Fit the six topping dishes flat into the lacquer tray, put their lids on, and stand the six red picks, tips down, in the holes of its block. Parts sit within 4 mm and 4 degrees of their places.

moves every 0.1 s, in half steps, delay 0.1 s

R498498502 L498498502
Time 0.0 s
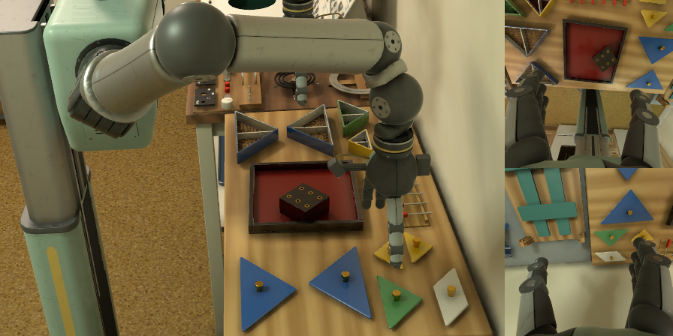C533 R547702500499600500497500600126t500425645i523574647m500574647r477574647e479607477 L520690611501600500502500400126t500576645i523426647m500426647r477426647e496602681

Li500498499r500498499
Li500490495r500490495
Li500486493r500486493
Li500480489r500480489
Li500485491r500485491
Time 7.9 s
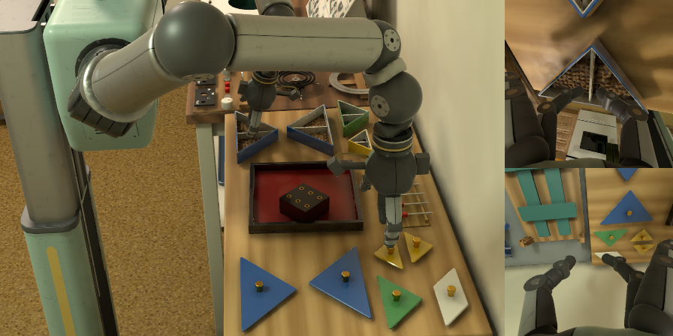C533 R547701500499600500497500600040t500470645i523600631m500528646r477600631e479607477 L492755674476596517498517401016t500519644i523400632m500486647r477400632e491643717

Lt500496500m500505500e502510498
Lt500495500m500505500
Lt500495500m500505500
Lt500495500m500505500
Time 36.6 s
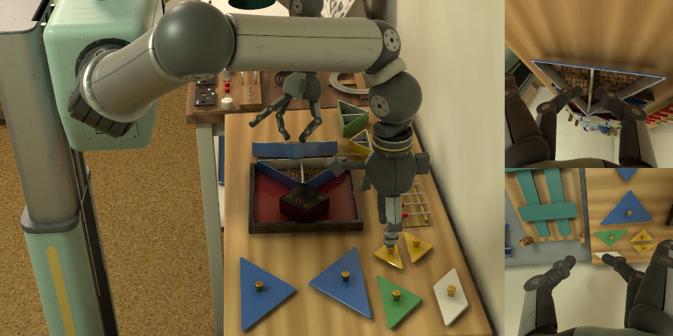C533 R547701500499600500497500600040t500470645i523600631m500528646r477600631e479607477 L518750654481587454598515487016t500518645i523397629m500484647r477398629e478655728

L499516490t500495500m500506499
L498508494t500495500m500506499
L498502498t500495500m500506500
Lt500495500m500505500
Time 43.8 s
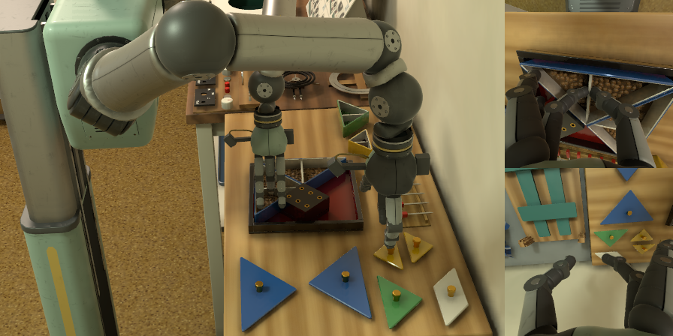C533 R547701500499600500497500600040t500470645i523600631m500528646r477600631e479606476 L504755609502599483502517599000t500510645i523422645m500493647r477421645e513659689

L498500500t500491496m500515493
Lt500501500m500501500
Lm500499500
hold
Lt500500499m500499500
L498496502t500501500
L498478502t500505500i500498499m500495500r500498499
L498456502t500510500i500487493m500490499r500488493
Re506500504 L498444502502500500500t500512500i500484491m500488499r500483489e502456498
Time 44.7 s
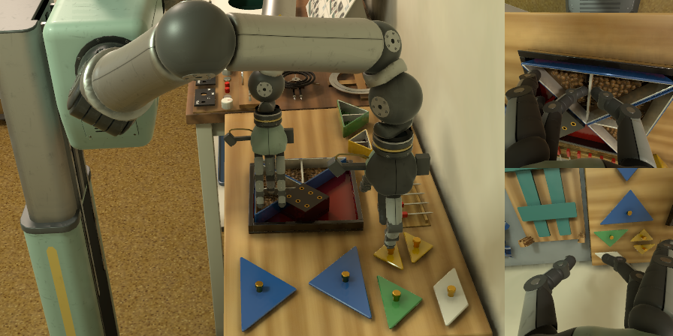C533 R547702500499600500497500600040t500470645i523600631m500528646r477600631e479606477 L504752609502599483502517599007t500514645i523421645m500490647r477420645e513656689

L500446504504498502500t500510500i500485491m500489500r500484489e500454492
L513462513506496502500t500505500i500488491r500488491
L531484526506496502500i500491493r500492494
L553496547506498502500i500493494m500499500r500495496
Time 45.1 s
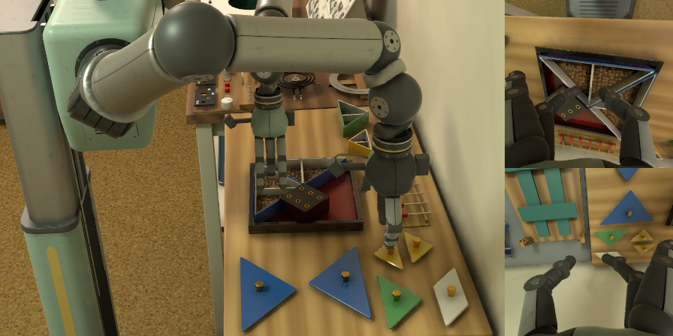C533 R547702500499600500497500600040t500470645i523600631m500528646r477600631e479607477 L506742610501599486500514599028t500524645i523403634m500478646r477402633e512649690

L574498566506498500500
L584498573r500499499
L590498577i500498498e471490544
L590500579
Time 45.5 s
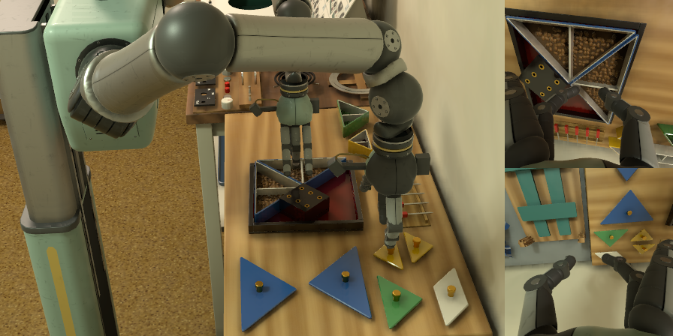C533 R547702500499600500497500600040t500470645i523600631m500528646r477600631e479606477 L523742625500599490499510599029t500524645i523399631m500478647r477399631e506647701

L590500577
L592500579
L590498577r500498498
L586502573
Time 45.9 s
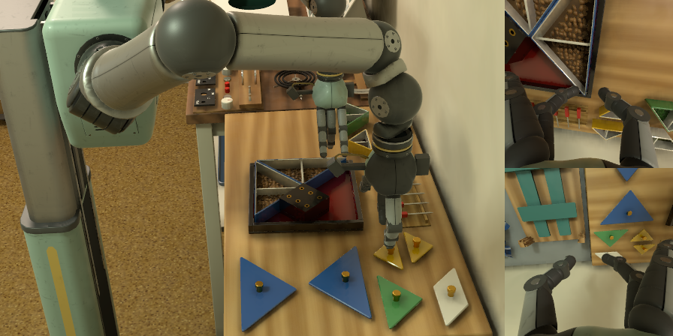C533 R547702500499600500497500600040t500470645i523600631m500528646r477600631e479606476 L543742642500599490499510599029t500524645i523399631m500478646r477399631e502647707

L580508569e509498486
L561520553
L540528536r500497497
L519526519
